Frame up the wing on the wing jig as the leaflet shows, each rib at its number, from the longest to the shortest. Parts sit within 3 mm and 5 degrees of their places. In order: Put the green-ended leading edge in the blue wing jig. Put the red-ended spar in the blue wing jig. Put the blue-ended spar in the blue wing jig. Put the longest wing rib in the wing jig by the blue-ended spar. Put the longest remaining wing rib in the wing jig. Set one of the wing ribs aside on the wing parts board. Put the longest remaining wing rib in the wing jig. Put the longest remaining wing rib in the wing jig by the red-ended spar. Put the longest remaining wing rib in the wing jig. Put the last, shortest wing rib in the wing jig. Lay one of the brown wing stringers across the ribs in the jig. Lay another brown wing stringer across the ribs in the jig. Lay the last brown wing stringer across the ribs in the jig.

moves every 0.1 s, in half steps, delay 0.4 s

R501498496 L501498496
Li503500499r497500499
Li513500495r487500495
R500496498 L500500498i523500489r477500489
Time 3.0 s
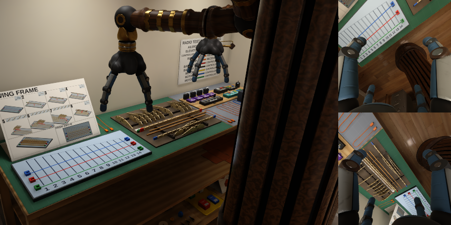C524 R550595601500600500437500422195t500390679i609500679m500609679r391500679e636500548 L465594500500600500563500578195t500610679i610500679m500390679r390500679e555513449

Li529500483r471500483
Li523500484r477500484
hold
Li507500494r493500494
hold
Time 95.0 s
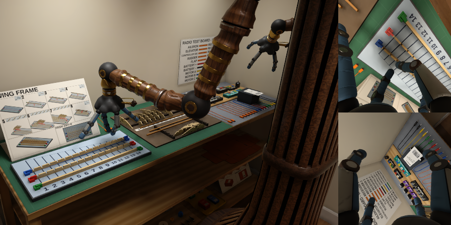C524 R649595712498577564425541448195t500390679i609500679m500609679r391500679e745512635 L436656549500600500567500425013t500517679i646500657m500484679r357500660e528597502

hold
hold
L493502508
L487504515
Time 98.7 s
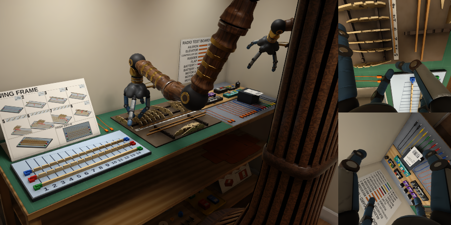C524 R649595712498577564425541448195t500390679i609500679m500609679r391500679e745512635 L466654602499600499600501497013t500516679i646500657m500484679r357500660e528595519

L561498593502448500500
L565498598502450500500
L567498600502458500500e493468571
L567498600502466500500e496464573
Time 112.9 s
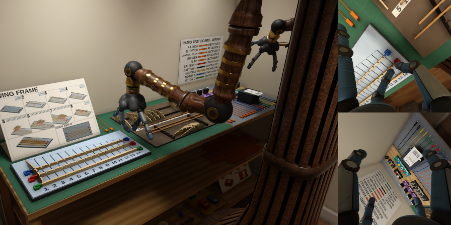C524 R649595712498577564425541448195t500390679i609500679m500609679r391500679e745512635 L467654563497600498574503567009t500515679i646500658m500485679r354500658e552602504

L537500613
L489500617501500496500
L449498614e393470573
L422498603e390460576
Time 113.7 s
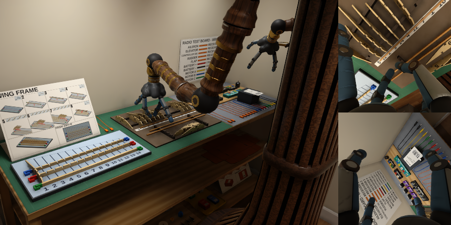C524 R649595712498577564425541448195t500390679i609500679m500609679r391500679e745512635 L479654609500600498574502568009t500515679i646500658m500485679r354500658e533596522

L479524515
L488518503
L495510497
hold
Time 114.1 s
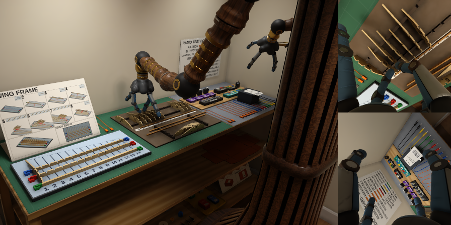C524 R649595712498577564425541448195t500390679i609500679m500609679r391500679e746512635 L467658623500600498574501568009t500515679i646500658m500485679r354500658e519587534

hold
hold
hold
hold
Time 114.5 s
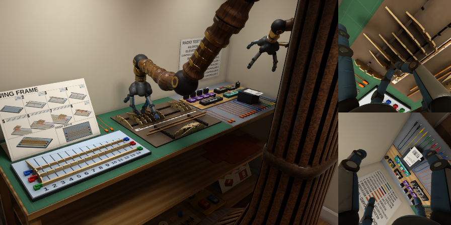C524 R649595712498577564425541448195t500390679i609500679m500609679r391500679e746512635 L465660624500600499574500567009t500515679i646500658m500485679r354500658e519587535

L497498497
hold
L499500496
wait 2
L500508498
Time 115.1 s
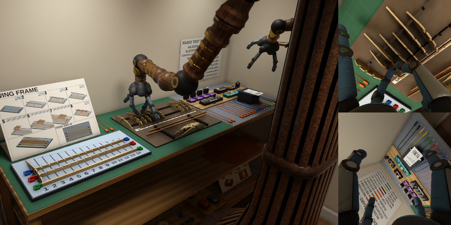C524 R649595712498577564425541448195t500390679i609500679m500609679r391500679e746512635 L465660624500600499574500567009t500515679i646500658m500485679r354500658e519587534

L500516498500502500500
L500520498
L500518498
L500512498
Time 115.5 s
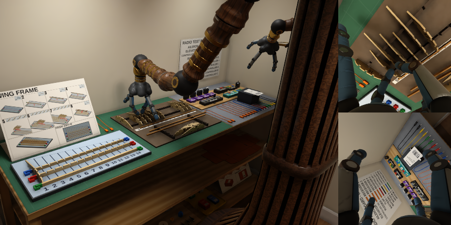C524 R649595712498577564425541448195t500390679i609500679m500609679r391500679e746512635 L465661624500600499574500568009t500515679i646500658m500485679r354500658e519587534

L500508498
hold
hold
hold
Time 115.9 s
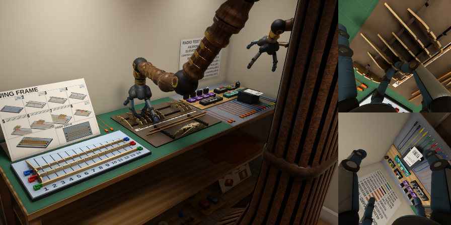C524 R649595712498577564425541448195t500390679i609500679m500609679r391500679e746512635 L465665624500600499574501567009t500515679i646500658m500485679r354500658e519587535

hold
Lt500494500m500505500
hold
Lt500494500m500505500
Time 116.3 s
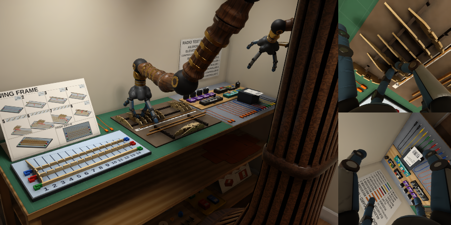C524 R649595712498577564425541448195t500390679i609500679m500609679r391500679e746512635 L465666624500600499574501567009t500515679i646500658m500485679r354500658e519587535

Lt500495500m500506500
Lt500488492i499500501m500517489r503500502
Lt500477483i495500504m500533474r508500506
L499494496t500469474i491500507m500544459r508500506
L500480498t500470476i492500507m500542462r508500506
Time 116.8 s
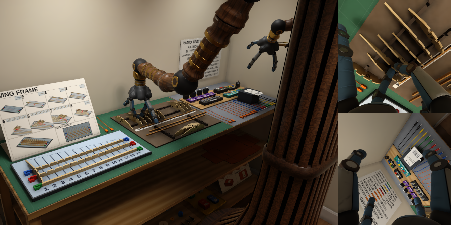C524 R649595712498577564425541448195t500390679i609500679m500609679r391500679e746512635 L465666624500600499574501567001t500510680i646500658m500489680r354500658e519587535

L503460493t500470477i492500506r508500506
L510442488i492500506r508500505
L528438467i492500506r508500505
L552450439i492500505m500542462r508500505
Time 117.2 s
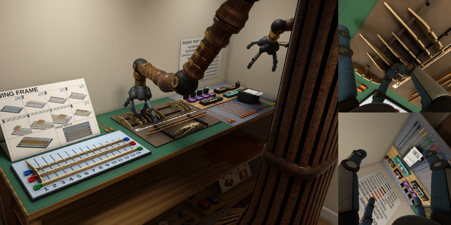C524 R649595712498577564425541448195t500390679i609500679m500609679r391500679e746512635 L465665624500600499574500567000t500507678i639500663m500491678r362500663e519587535

L573470414r507500504
L585486401i498500501r507500504
L579496393i497500502r507500504
L561502384i496500502r506500503
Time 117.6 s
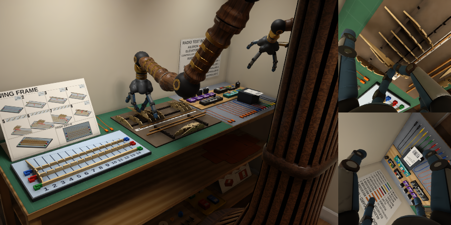C524 R649595712498577564425541448195t500390679i609500679m500609679r391500679e746512635 L469653619499600500574500567000t500507678i631500670m500491678r371500669e525592528

L523504380i496500502r506500503
L474502381
L434502388i498500501
L412502399
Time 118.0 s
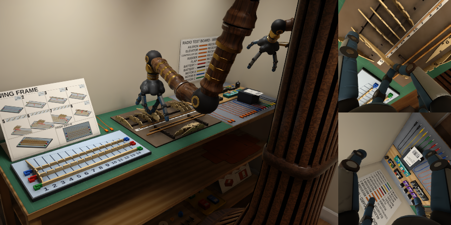C524 R649595712498577564425541448195t500390679i609500679m500609679r391500679e746512635 L486650597499600501574500567000t500507678i626500673m500491678r379500674e547601511

L402502407
L400500409498498500500i498500501m500543462
L400498409
L402498409
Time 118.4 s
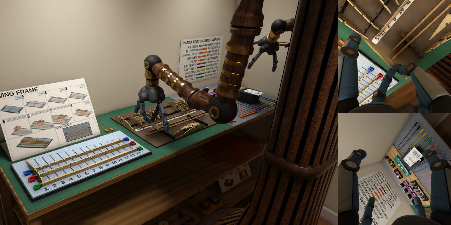C524 R649595712498577564425541448195t500390679i609500679m500609679r391500679e745512635 L478650573500600500574500567000t500507678i622500675m500491678r384500676e553602504

L400498409
L400500409e439488493
L402500409
L402498407500498500500
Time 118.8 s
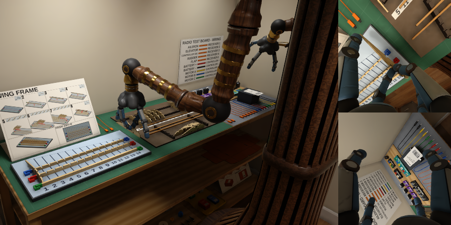C524 R649595712498577564425541448195t500390679i609500679m500609679r391500679e745512635 L456651553500600500574500567000t500507678i620500676m500491678r384500676e544601504

L401498411500498502500
L401498411
L403500411
L401498411
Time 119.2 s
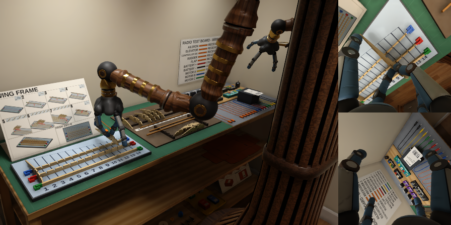C524 R649595712498577564425541448195t500390679i609500679m500609679r391500679e745512635 L435651533501600500574500567000t500507678i620500676m500491678r384500676e530597503

L403498411
L403500411
L408504418498498502500
L421510427
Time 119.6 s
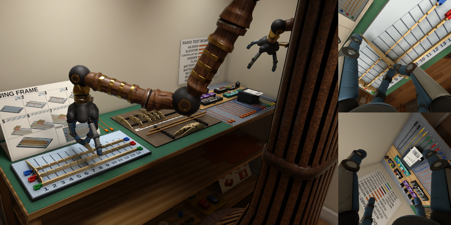C524 R649595712498577564425541448195t500390679i609500679m500609679r391500679e746512635 L413651514501600500573499568000t500507678i620500676m500491678r384500677e512591500

L441520447e441456476
L467528470
L487528487
L498520498t500471478i499500500m501543461
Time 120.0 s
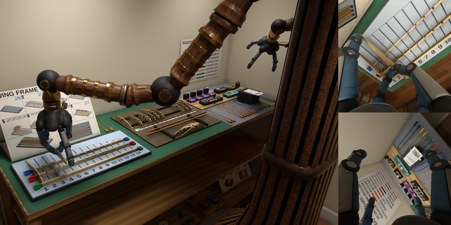C524 R649595712498577564425541448195t500390679i609500679m500609679r391500679e746512635 L392652495501600500573499568000t500507678i620500676m500491678r384500677e493579495

L502512502
L502504502
Li497500501m500543461
hold
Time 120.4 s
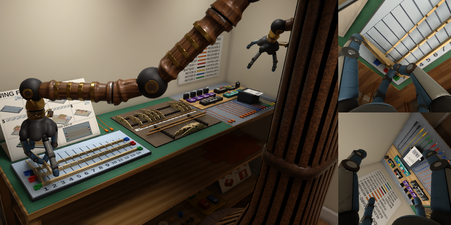C524 R649595711498577564425541448195t500390679i609500679m500609679r391500679e746512635 L385657489501600500573500569000t500507678i620500676m500491678r384500677e488574492

hold
hold
hold
L504498501
hold
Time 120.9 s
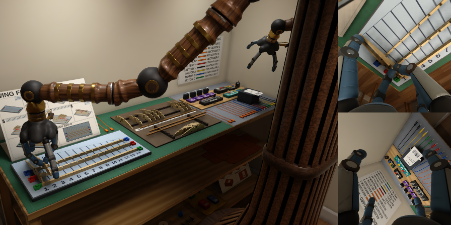C524 R649595712498577564425541448195t500390679i609500679m500609679r391500679e746512635 L385659489500600499573500569000t500507678i616500677m500491678r384500677e488575492

hold
hold
L500508498499504504500
L502516500498508509500
L504518499499506506500
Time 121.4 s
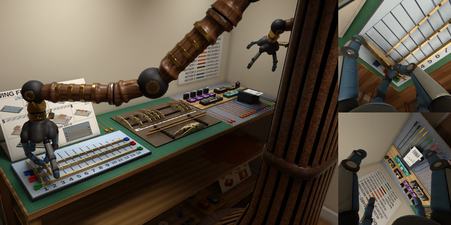C524 R649595712498577564425541448195t500390679i609500679m500609679r391500679e746512635 L385658490500600499573501569000t500507678i616500677m500491678r384500677e489575493

L502516500
L500512498
L500508500
L502504502
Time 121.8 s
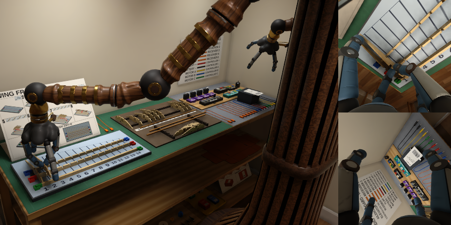C524 R649595712498577564425541448195t500390679i609500679m500609679r391500679e746512635 L385661490496600499575504566000t500507678i616500677m500491678r384500677e491577493

L502504502
L501504496500500502500
L501504494
L501506496
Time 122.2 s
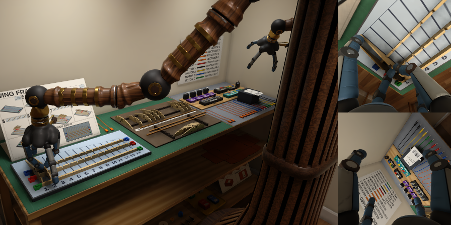C524 R649595712498577564425541448195t500390679i609500679m500609679r391500679e746512635 L385663490496600499575504566000t500507678i616500677m500491678r384500677e491577493

L500504500
L500504502
L502504500
L502500498
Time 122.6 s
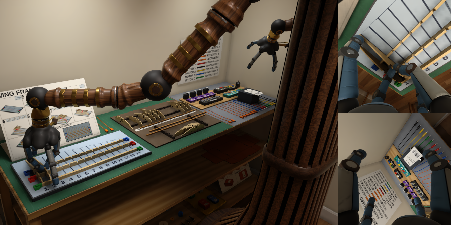C524 R649595712498577564425541448195t500390679i609500679m500609679r391500679e745512635 L385665489495600499575504566000t500507678i616500677m500491678r384500677e491577493

L502498498
hold
hold
Lt500485491m500525483
Lt500499500m500501500
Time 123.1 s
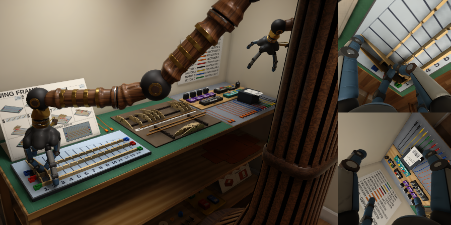C524 R649595712498577564425541448195t500390679i609500679m500609679r391500679e746512635 L385665490495600499575504566000t500507678i616500677m500491678r384500677e491577493

Lt500501500m500499500
Lt500501499m500499499
Lt500501499m500499499
L502500500t500502499m500498499
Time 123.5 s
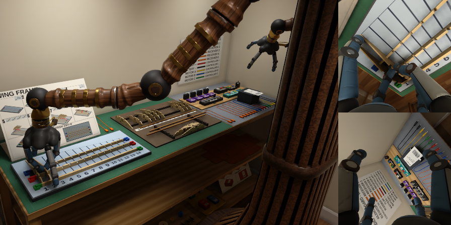C524 R649595712498577564425541448195t500390679i609500679m500609679r391500679e746512635 L385665490495600499575504566000t500508679i616500677m500490679r384500677e491577493

Lt500504499m500496499
hold
Lt500503500i510500495m500498500r490500495
Lt500502501i517500491m500499501r481500489
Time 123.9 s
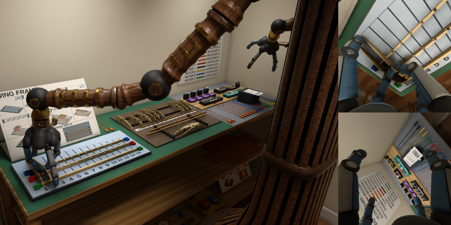C524 R649595712498577564425541448195t500390679i609500679m500609679r391500679e745512635 L385665490495600499575504566003t500510678i616500677m500488678r384500677e491577493

L502496498i517500490r480500488
L502492498i516500489r481500488
L502488498i514500489r487500491
L502482500i511500492r492500494
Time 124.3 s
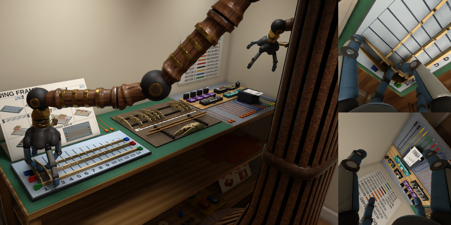C524 R649595712498577564425541448195t500390679i609500679m500609679r391500679e746512635 L385665490495600499575504566010t500514678i624500673m500485678r375500672e491577493

L500478500i507500495r496500497
L500472500i503500497
L510468508r499500499
L528466527i501500499
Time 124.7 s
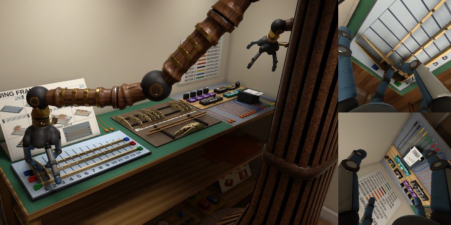C524 R649595712498577564425541448195t500390679i609500679m500609679r391500679e746512635 L385663490495600499575504566011t500515678i642500660m500484679r356500659e492578493

L550472548i505500496
L566482569i505500496r498500498
L579492587
L586498594
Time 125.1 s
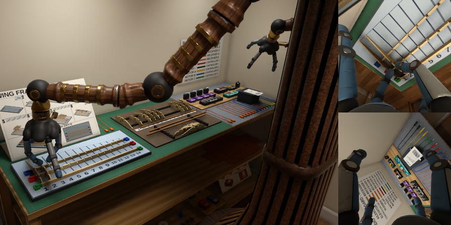C524 R649595712498577564425541448195t500390679i609500679m500609679r391500679e745512635 L388656492495600499575505566011t500515678i642500661m500484679r356500659e495581494

L591502597
L591502597
L589502597r497500497
L589502597501500496500
